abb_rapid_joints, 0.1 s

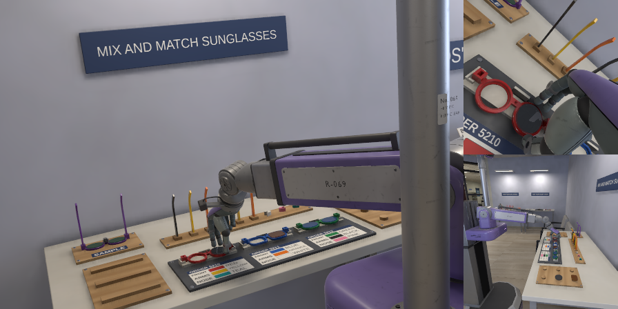R joints -18 81 51 -12 -48 22, 657 180 28, -3 1 -100, 100 2 -3, 45, tips 15 16 122, 24 78 123, 6 74 122, -8 29 69, -18 30 61. Torso joints 699. Base. Camera -443 560 534, 91 -36 -22, -39 -92 -10
MoveAbsJ [-17.5,81.4,51.3,-11.6,-47.5,21.8], vmax, fine, tool0;
g_MoveTo 45.3;
Set_thumb [15.0,15.9,121.8];
Set_index [24.1,77.9,123.0];
Set_middle [6.4,74.4,121.7];
Set_ring [-7.8,29.4,68.6];
Set_little [-17.5,30.4,60.9];
Set_torso [699.0];
Set_base [0.0,0.0,0.0];

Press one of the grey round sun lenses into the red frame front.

MoveAbsJ [-19.4,81.8,34.2,-14.2,-47.5,24.8], vmax, fine, tool0;
g_MoveTo 46.3;
Set_thumb [15.1,16.1,121.8];
Set_middle [6.4,76.8,122.2];
Set_ring [-8.8,29.9,71.4];
Set_little [-17.5,30.5,65.4];
